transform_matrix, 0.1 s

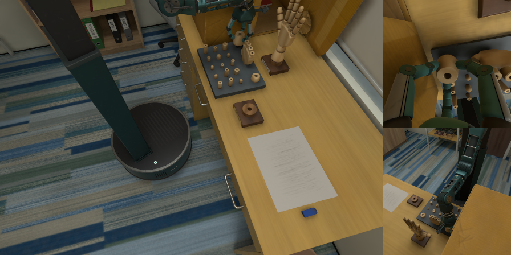R 533 -142 835, 0 0 -100, -88 -47 0, 40, tips 0 -27 152, 24 14 152, -25 15 152. Base. Camera -136 -719 1512, 26 41 -87, 81 -59 -3
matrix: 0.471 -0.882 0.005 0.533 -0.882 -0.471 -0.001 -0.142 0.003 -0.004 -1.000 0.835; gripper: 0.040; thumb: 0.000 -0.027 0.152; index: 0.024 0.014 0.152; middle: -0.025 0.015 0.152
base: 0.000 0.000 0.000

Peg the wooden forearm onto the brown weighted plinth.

matrix: 0.470 -0.882 0.003 0.526 -0.882 -0.470 -0.001 -0.144 0.002 -0.002 -1.000 0.859; gripper: 0.025; thumb: 0.000 -0.013 0.146; index: 0.005 0.004 0.143; middle: -0.006 0.003 0.143
base: 0.000 0.000 0.001
